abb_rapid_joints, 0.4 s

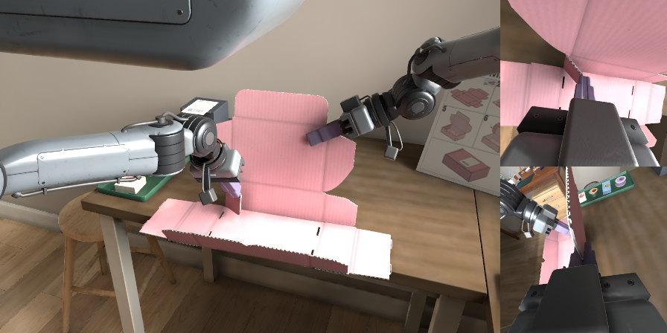R joints 51 33 -75 65 -54 35 28, 491 -74 904, -15 86 -48, 98 5 -21, 7. L joints -15 6 -30 102 18 -52 17, 406 75 795, 54 -14 -83, 3 -98 18, 0. Torso joints 678. Base. Camera -336 -243 1289, 82 31 -48, 35 -94 -1
T_ROB_R: MoveAbsJ [51.3,33.3,-74.6,65.5,-54.4,34.6,28.5], vmax, fine, tool0;
T_ROB_R: g_MoveTo 6.6;
T_ROB_L: MoveAbsJ [-15.1,5.9,-30.1,101.9,17.9,-51.6,17.1], vmax, fine, tool0;
T_ROB_L: g_MoveTo 0.0;
Set_torso [678.1];
Set_base [0.0,0.0,0.0];

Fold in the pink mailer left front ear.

T_ROB_R: MoveAbsJ [51.3,33.3,-74.6,65.6,-54.4,34.4,28.5], vmax, fine, tool0;
T_ROB_R: g_MoveTo 0.4;
T_ROB_L: MoveAbsJ [-31.5,5.2,-21.1,118.2,11.1,-55.2,25.5], vmax, fine, tool0;
T_ROB_L: g_MoveTo 0.2;
Set_base [0.0,-0.1,0.0];
